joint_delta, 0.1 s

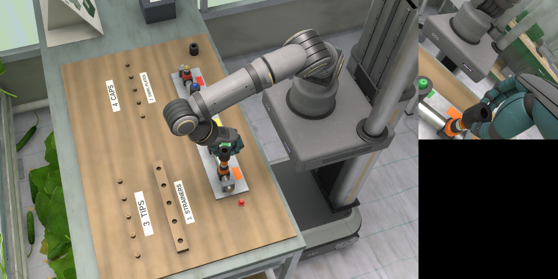R joints 132 -37 139 76 32 112 -169, 392 165 148, 0 0 -100, -100 7 0, 23, tips 12 20 104, 19 57 105, 5 56 105. Torso joints 511. Base. Camera 626 767 1135, -17 -54 -82, -95 30 0

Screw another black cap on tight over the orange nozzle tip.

R501487503505505487496485t500511497i499495499m500494498 B500500500
